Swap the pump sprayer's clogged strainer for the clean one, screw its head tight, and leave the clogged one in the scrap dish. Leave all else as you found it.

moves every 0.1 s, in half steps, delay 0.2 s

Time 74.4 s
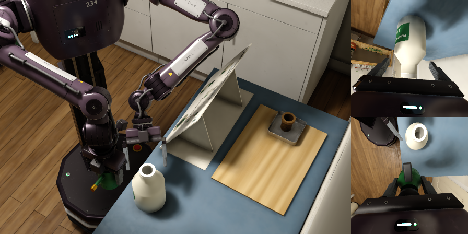C552 R451800431501600500589500454060e388702466 L475837462509562422599499511110e536755543

L496518517481498499500e476530475
L496520517478498499500e470544476
L495524518477498498500e462560481
L496524519475498497500e458570490
L495522518477498498500e463566501
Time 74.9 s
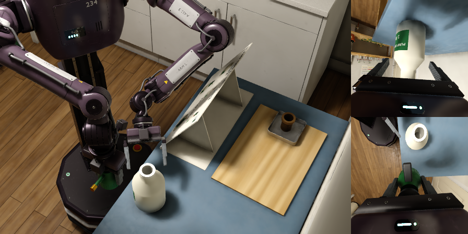C552 R451800431501600500589500454060e388702466 L475843466511547412599499512110e529764537

L497516515481498499500e471554506
L499506509488498499500e484530506
hold
L497498500
hold
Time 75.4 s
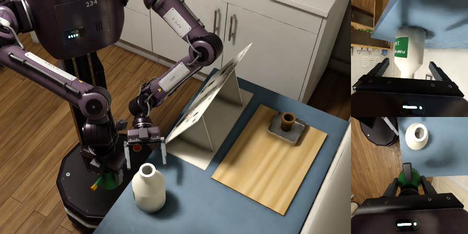C552 R451799431501600500589499454060e388702466 L475846469512534407599500513110e523775538

hold
hold
L500504493
R499498504 L501512481e501506508
R507502510500498500500 L502520460e502514518
R518508520500494500500 L505524445e501518520
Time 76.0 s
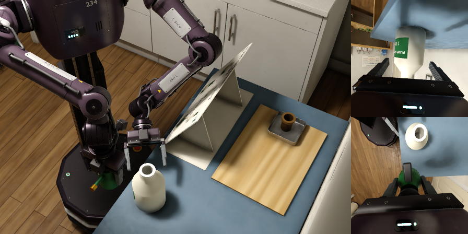C552 R451800431501600500589499453060e388702466 L475848467512534407599500513110e523776538

R536514535500488500500 L506518446e500516517
R552520551500484500500 L507508456e500512514
R560524560499482502500 L505500465e501510513
R562526561498480499500 L505498472e499510512
R560524560498480499500 L501498481e498506506
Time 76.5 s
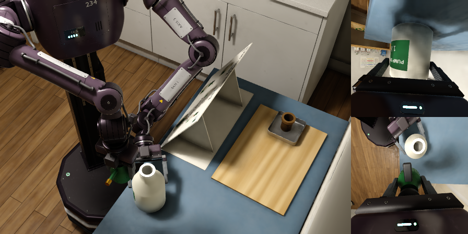C552 R463805441500600500593500464060e397704468 L476852452512534407599500513110e522781543

R555520554500482500500 L499498487
R538516539501488498500
R521510525501492498500
R508504513
hold
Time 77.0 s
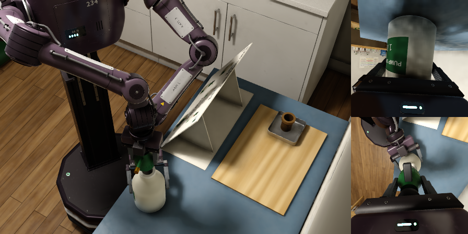C552 R476810453500600500598500478060e408708472 L477852449512534407599500513110e521782543

hold
L497496500500500500460
L497498500500500500460
L499498502500500500460
hold
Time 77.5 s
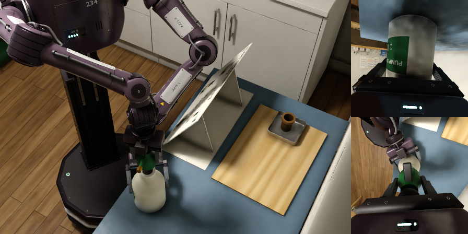C552 R476810453500600500598500478060e408708472 L477852449512534407599500513110e522782543

L497498500500500500490
L497498500498500499490
L496498502498500499490
hold
hold
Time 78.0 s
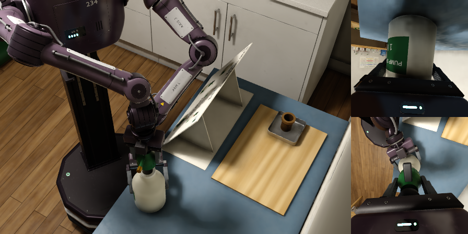C552 R476810453500600500598500478060e408708472 L477852449512534407599500513106e521782543

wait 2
R497512500
R496528499
R497540500
R497544500
R496538502
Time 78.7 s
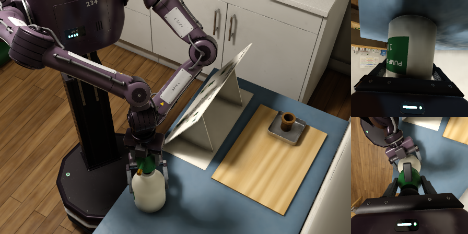C552 R476816453500600500598500478060e410711471 L477852449512534407599500513106e521782543

R496526502
R496518502
R496516502
R497514500
R497512500
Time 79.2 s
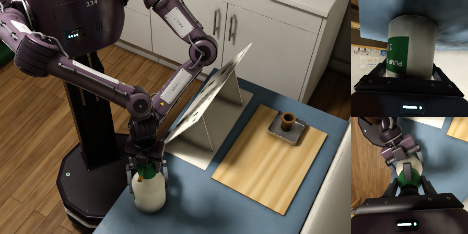C552 R476824453500600500598500478060e411716471 L477852449512534407599500513106e521782543

hold
R497506500498500499500
hold
hold
R497504500498512499500
R499504502498524499500
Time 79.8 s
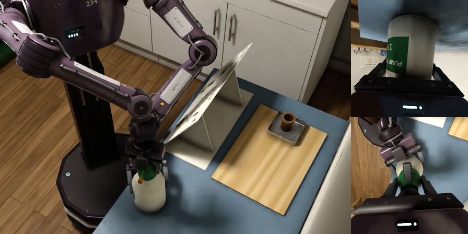C552 R476825453500600500598500478060e412717471 L477852449512534407599500513106e521782543

R499504502498542499500
R498504503498558499500
R499504502498582499500
R499504502500602497500
R499504502500610497500
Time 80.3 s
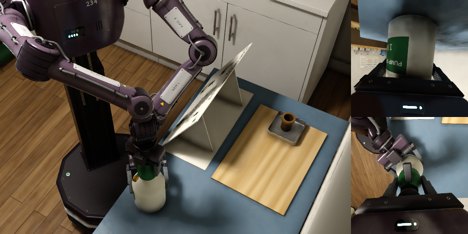C552 R476825453500600500582500443060e410721469 L477852449512534407599500513106e521782543

R499504502500612497500
R499502502498612499500
R499502502498612499500
R499502502498612499500
R497502500498612499500e498518496
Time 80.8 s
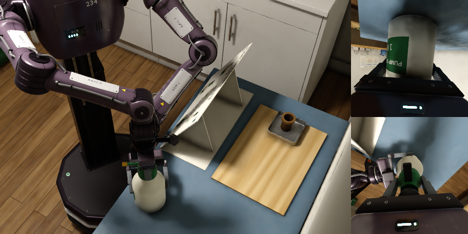C552 R476826453500600500492500400060e408730465 L477852449512534407599500513106e521782543

R497502500498612499500e502506501
R499502502498612499500e507508505
R499502502498610499500e503504502
R497502500498610499500e506504502
R497500500500610500500e506506502 Le497496500
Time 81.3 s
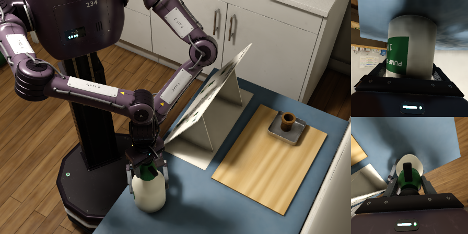C552 R476826453500600500409500459060e407732465 L477852449512534407599500513106e522782543

R497500500500612500500e508504506 L497498500501500498500
R499500502500610500500e507502505
R499500502500610500500e506502502
R499500502500610500500e504502501
R498500503500606500500e505498503
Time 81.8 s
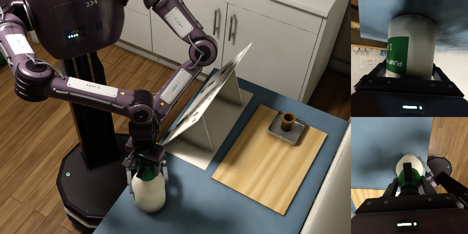C552 R476826453500600500420500559060e407732465 L477852449512534407599500513106e521782544

R498500503500582500500e505498503
R498498503500554500500
R497498500500528500500
hold
hold
